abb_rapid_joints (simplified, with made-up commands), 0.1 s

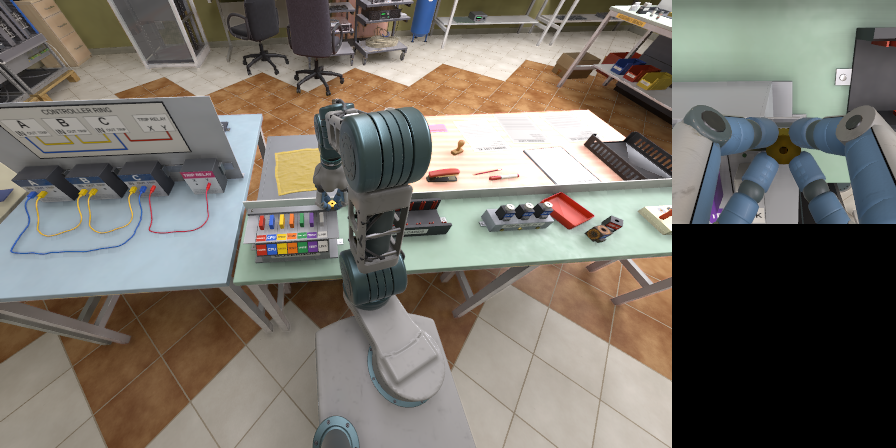R joints -22 12 3 119 0 58 147, 521 115 163, 0 0 -100, -74 -67 0, 20, tips 0 -19 157, 19 0 157, 0 19 157, -20 0 157. Torso joints 575. Base. Camera 13 156 738, 59 -6 -81, -10 -99 0
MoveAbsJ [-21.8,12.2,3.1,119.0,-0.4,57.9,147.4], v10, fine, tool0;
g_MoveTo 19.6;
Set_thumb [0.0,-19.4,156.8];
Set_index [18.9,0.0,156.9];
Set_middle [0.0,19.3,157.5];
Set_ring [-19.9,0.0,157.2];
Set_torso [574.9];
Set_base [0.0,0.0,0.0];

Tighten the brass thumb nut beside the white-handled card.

MoveAbsJ [-20.0,9.4,2.8,119.0,-0.3,58.3,135.9], v150, fine, tool0;
g_MoveTo 23.5;
Set_thumb [0.0,-22.4,156.8];
Set_index [22.0,0.0,156.9];
Set_middle [0.0,22.3,157.5];
Set_ring [-22.9,0.0,157.2];
